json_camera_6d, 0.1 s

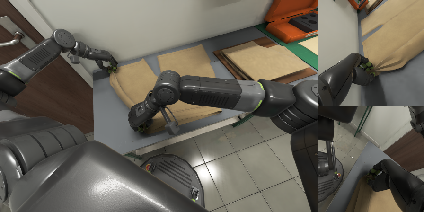R -57 84 457, 9 48 87, -97 25 -4, 1, tips 16 42 122, 21 58 125, 4 58 125, -13 54 122, -28 54 109. L -263 -193 628, 8 48 87, -90 42 -15, 3, tips 16 -42 121, 22 -59 124, 4 -60 124, -13 -58 122, -28 -59 109. Base. Head 29 52. Camera 451, -8 -48 -87
{"right": {"position": [-0.057, 0.084, 0.457], "rotation": [0.242, 0.839, -0.487, -0.967, 0.252, -0.045], "gripper": 0.001, "thumb": [0.016, 0.042, 0.122], "index": [0.021, 0.058, 0.125], "middle": [0.004, 0.058, 0.125], "ring": [-0.013, 0.054, 0.122], "little": [-0.028, 0.054, 0.109]}, "left": {"position": [-0.263, -0.193, 0.628], "rotation": [0.438, 0.768, -0.467, -0.895, 0.420, -0.148], "gripper": 0.003, "thumb": [0.016, -0.042, 0.121], "index": [0.022, -0.059, 0.124], "middle": [0.004, -0.060, 0.124], "ring": [-0.013, -0.058, 0.122], "little": [-0.028, -0.059, 0.109]}, "base": [0.000, 0.000, 0.000], "head": [0.498, 0.902]}

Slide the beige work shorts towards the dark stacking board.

{"right": {"position": [-0.055, 0.079, 0.450], "rotation": [0.241, 0.839, -0.488, -0.967, 0.253, -0.042], "gripper": 0.000, "thumb": [0.017, 0.055, 0.117], "index": [0.020, 0.046, 0.121], "middle": [0.005, 0.053, 0.122], "ring": [-0.012, 0.052, 0.121], "little": [-0.028, 0.054, 0.109]}, "left": {"position": [-0.260, -0.202, 0.615], "rotation": [0.442, 0.766, -0.468, -0.893, 0.423, -0.151], "gripper": 0.000, "thumb": [0.017, -0.053, 0.116], "index": [0.021, -0.051, 0.121], "middle": [0.004, -0.057, 0.122], "ring": [-0.013, -0.057, 0.122], "little": [-0.028, -0.060, 0.109]}, "base": [0.000, 0.000, 0.000], "head": [0.498, 0.902]}
